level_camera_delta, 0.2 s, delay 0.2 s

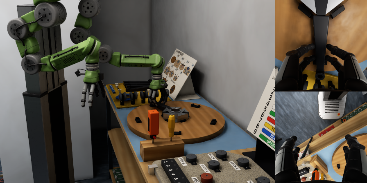R -214 551 1536, 0 100 0, 32 0 95, 126, tips 18 -74 147, 18 74 147, -18 74 147, -18 -74 147. L 117 717 1922, 4 100 -5, -86 1 -52, 29, tips 19 21 147, 18 -24 147, -18 -23 147, -18 20 146. Base. Camera 782, 0 32 95, 100 1 0

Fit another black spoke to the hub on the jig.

R500500500500500500500 L500479500500500500506t500504500i500499501m500497500r500506499
